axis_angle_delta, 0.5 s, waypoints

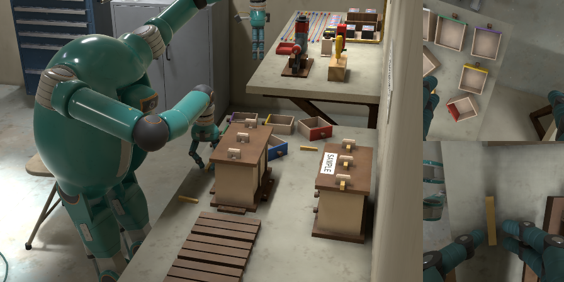R 355 44 23, 4 1 -100, 97 24 4, 21, tips 0 -19 145, 12 18 146, -12 18 146. L 352 465 284, 0 0 -100, -41 91 0, 126, tips 0 75 145, 12 -74 147, -12 -74 147. Base. Camera 1092 -1368 885, -41 80 -44, 90 45 -2

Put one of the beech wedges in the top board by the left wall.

right position: -0.1 0.0 -0.5; gripper: 0.0; thumb: 0.0 1.0 0.0; index: 0.0 -0.9 0.0; middle: 0.0 -0.8 0.0
left position: 0.0 0.0 0.0
base: 0.0 0.0 0.0
